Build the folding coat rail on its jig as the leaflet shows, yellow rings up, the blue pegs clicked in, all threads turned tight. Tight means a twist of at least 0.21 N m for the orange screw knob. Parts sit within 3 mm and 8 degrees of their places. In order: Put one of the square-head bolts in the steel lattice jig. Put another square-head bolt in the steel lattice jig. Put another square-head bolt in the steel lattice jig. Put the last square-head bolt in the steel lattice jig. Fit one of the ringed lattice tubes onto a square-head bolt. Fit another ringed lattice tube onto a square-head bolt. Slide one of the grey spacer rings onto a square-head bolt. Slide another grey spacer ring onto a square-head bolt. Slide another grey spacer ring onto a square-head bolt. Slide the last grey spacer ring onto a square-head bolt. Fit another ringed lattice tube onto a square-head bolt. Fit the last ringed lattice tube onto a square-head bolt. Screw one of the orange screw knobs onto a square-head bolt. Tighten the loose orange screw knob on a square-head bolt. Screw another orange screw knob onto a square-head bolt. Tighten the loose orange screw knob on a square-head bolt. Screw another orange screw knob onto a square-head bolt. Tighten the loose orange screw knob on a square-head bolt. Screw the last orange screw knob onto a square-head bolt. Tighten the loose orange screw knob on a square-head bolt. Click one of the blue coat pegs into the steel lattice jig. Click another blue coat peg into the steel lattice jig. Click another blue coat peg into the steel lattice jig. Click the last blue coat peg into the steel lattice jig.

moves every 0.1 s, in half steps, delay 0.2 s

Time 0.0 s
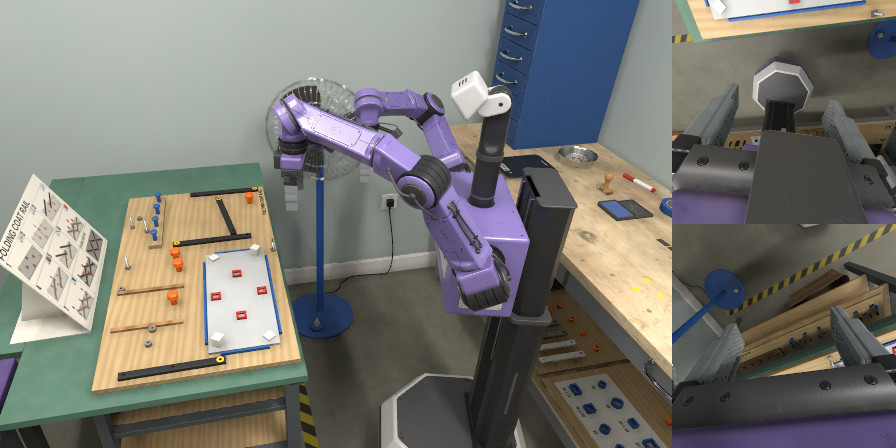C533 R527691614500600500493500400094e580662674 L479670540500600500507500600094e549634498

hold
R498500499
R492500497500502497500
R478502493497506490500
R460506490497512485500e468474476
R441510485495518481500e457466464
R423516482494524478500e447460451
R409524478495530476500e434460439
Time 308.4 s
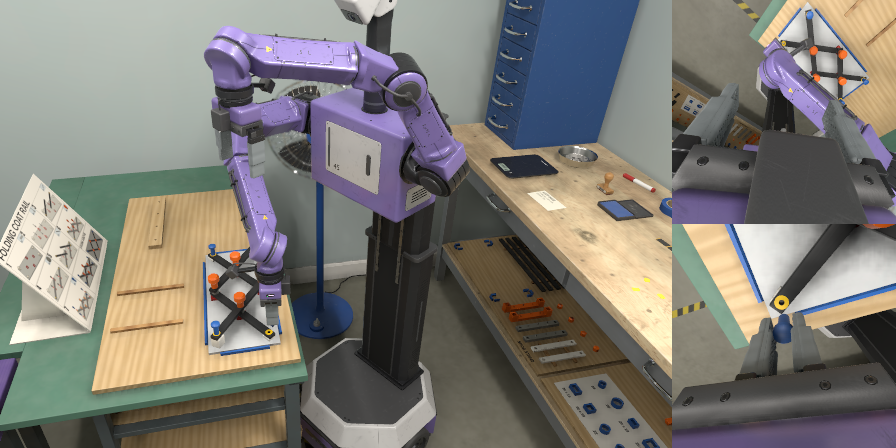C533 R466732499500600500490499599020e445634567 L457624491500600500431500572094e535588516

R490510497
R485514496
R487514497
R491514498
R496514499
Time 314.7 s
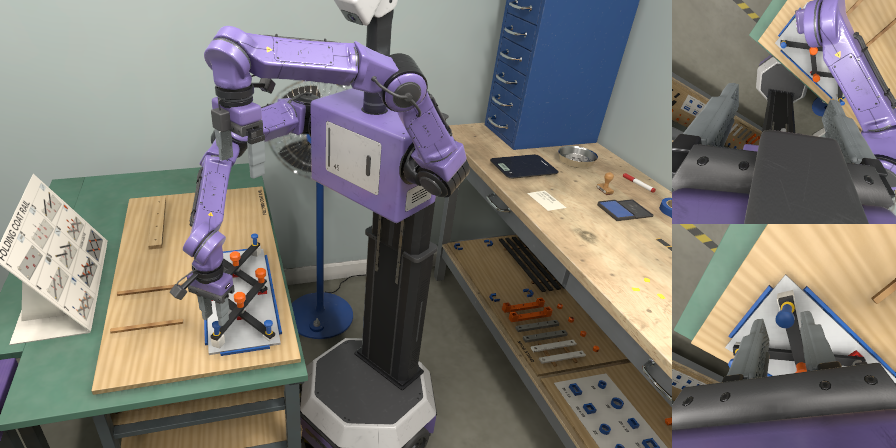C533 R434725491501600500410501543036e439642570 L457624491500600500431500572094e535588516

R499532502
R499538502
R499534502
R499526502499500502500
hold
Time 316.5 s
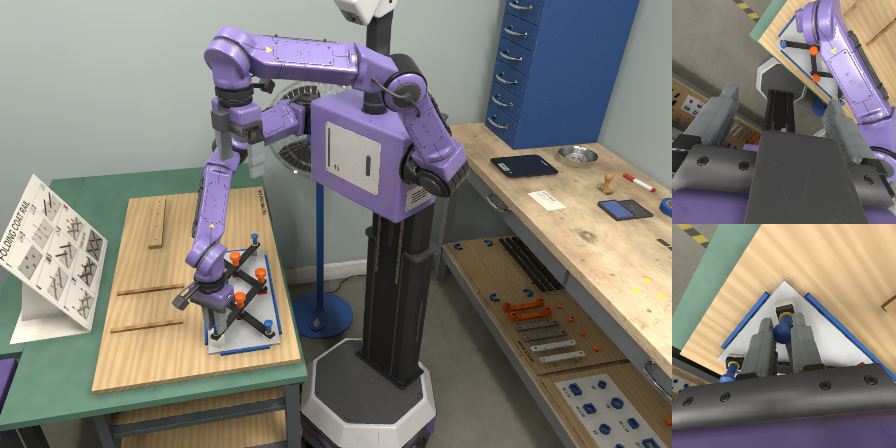C533 R433733491500600500410500543020e439647569 L457624491500600500431500572094e535588516

R496502502
R495508504
R496514502
R496520502502500501500
R496526502
hold
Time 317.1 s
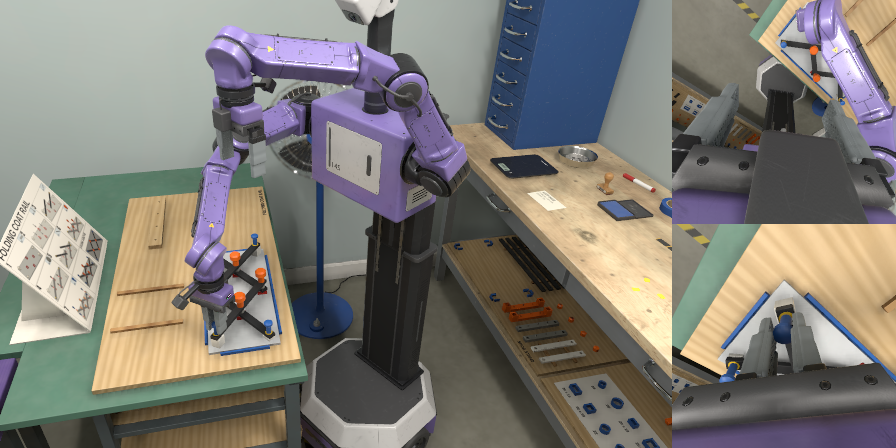C533 R433733491500600499410501543020e439647570 L458623492500600500431500572094e535588516

R496526502
hold
hold
hold
R499514502
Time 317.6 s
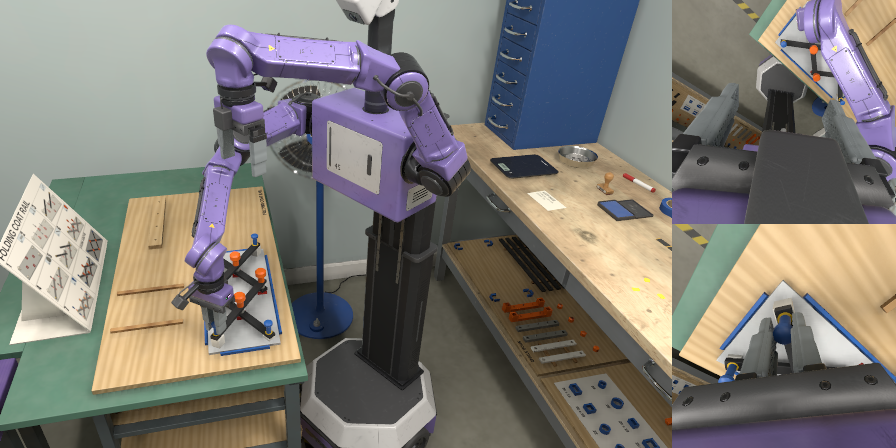C533 R433733492500600499410500543020e439648569 L458623492500600500431500572094e535588516

R500504500e503492500
R500502500e504490498
R500502500502500501516
hold
hold
hold
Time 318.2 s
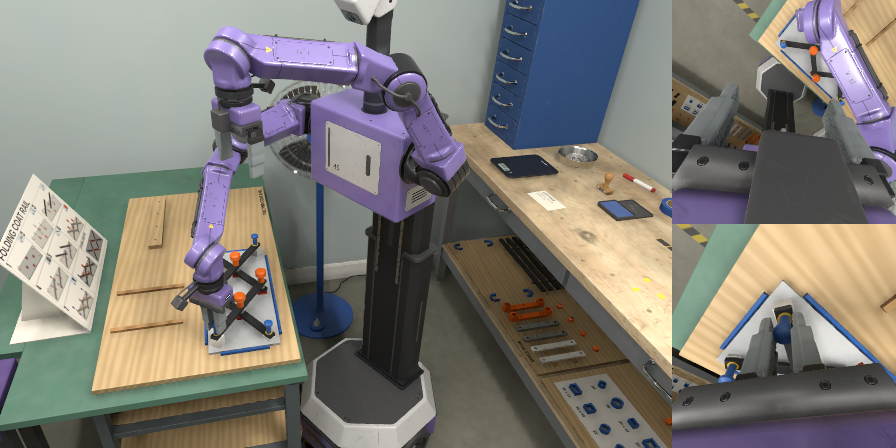C533 R433733491500600500410500543032e440646569 L457624491500600500431500572094e535588516

hold
hold
R499498502
R499496502500500500464
hold
hold
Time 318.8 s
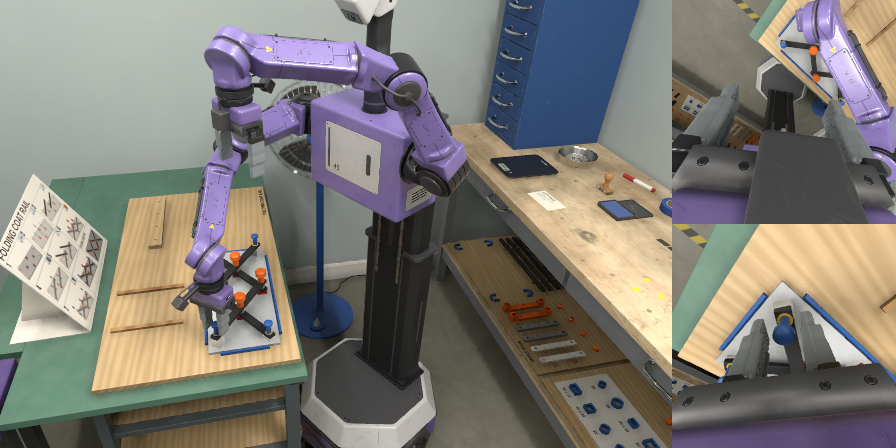C533 R433734492500600500410500543036e440646569 L457623491500600500431500572094e535588516

hold
hold
R500496500
R500494500
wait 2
R500500500
R500506500
R500514500
R500520500
R500522500
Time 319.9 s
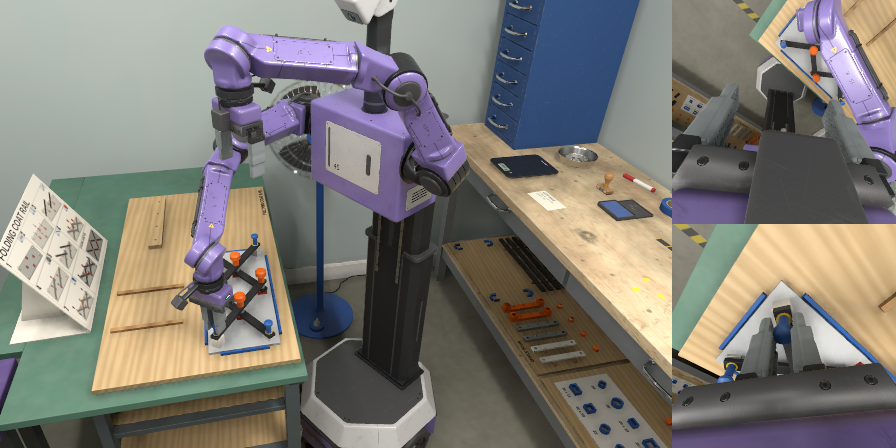C533 R433733492500600500410500543020e440646569 L457623491500600500431500572094e535588516

hold
hold
hold
R500512500
R500502500501498498518
hold
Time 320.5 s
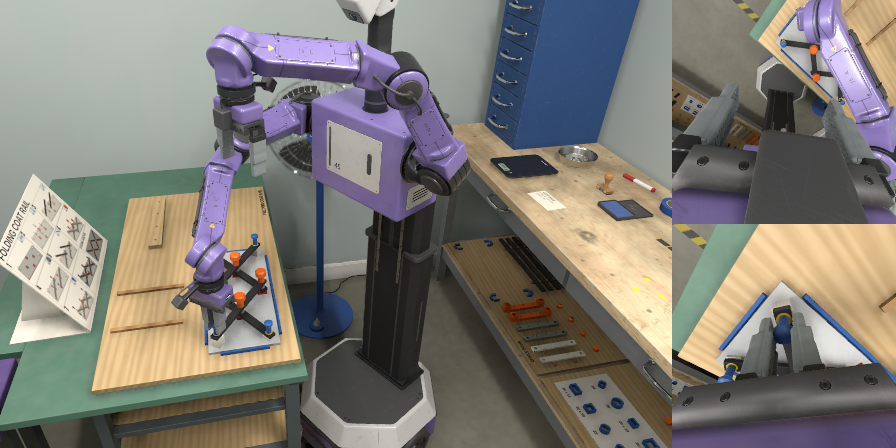C533 R433733492499600499410500543020e440647569 L458623492500600500431500572094e535588516

R500498500
R502496501
R502494501500502500540
R500486500500502500540
R500474500500500500526
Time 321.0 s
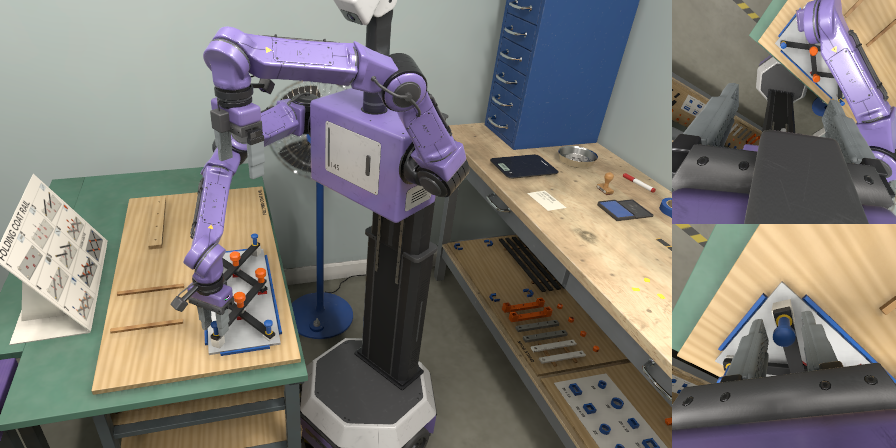C533 R433734491500600500410500543038e439646569 L457624491500600500431500572094e535588516

R500454500
R499434502
R499410502
R502394501
R502392501
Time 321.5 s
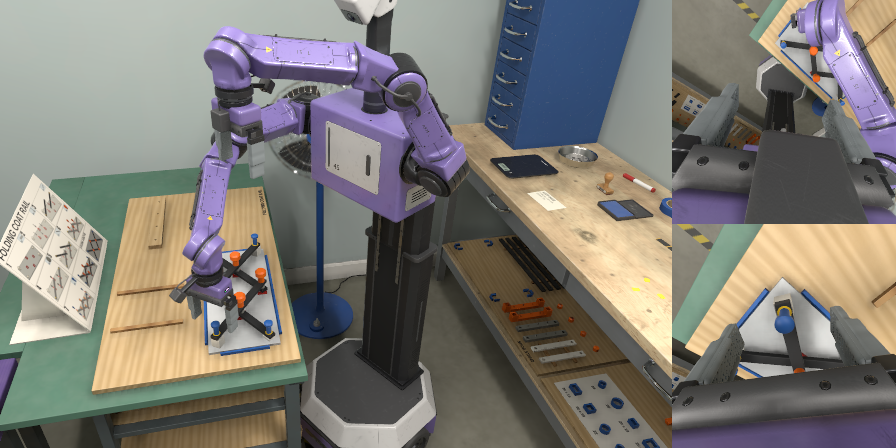C533 R433726491500600500410500543094e438642570 L457624491500600500431500572094e535588516

R502404501
R500428500
R500448500
R500470500
hold
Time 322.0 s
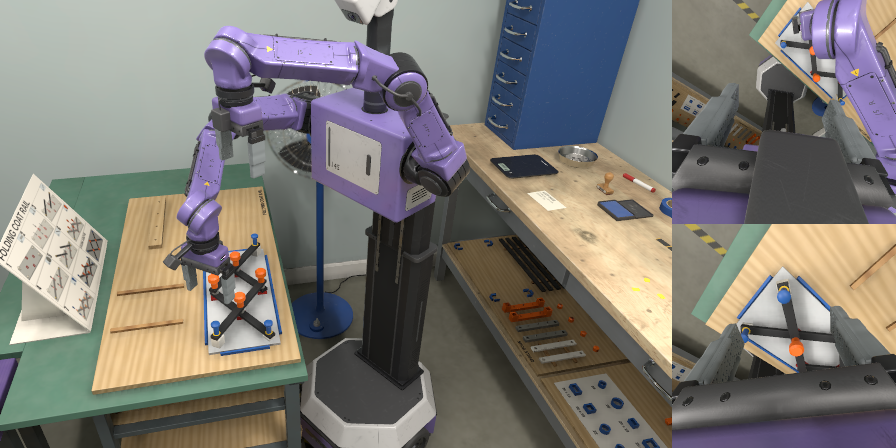C533 R433706492500600500410500543094e438629573 L457623491500600500431500572094e535588516

hold
hold
hold
hold
hold
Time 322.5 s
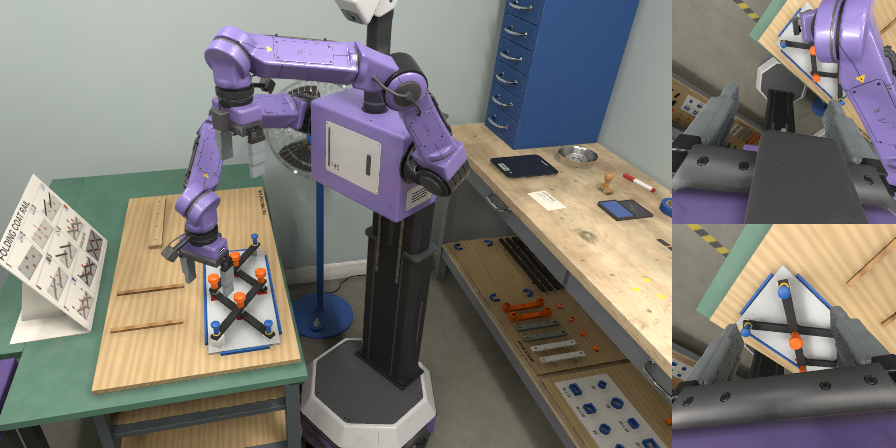C533 R433701492500600500410500543094e438628574 L457623491500600500431500572094e535588516

hold
hold
hold
hold
hold
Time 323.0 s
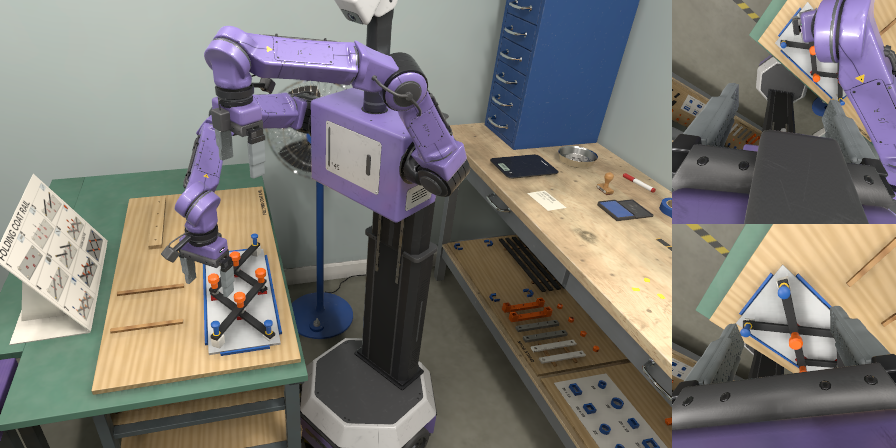C533 R433701492500600500410500543094e438628574 L457623491500600500431500572094e535588516

done
